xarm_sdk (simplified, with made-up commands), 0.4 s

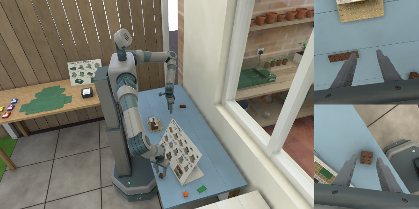R 246 -478 42, -1 0 -100, -84 55 0, 49. L 392 116 149, 0 0 -100, -17 99 0, 50. Base. Camera 238 -1368 1358, 2 80 -60, 99 -7 -7
right.set_servo_cartesian([246.5, -478.4, 42.3, 179.8, -0.3, -123.2])
right.set_gripper_position(328)
left.set_servo_cartesian([391.6, 116.0, 148.6, -179.9, -0.3, -170.1])
left.set_gripper_position(333)
base.move(0.0, 0.0, 0.0)

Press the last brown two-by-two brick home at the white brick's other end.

right.set_servo_cartesian([246.6, -478.3, 19.9, 180.2, -0.2, -123.2])
right.set_gripper_position(62)
left.set_servo_cartesian([391.8, 115.9, 148.5, -179.9, -0.3, -170.1])
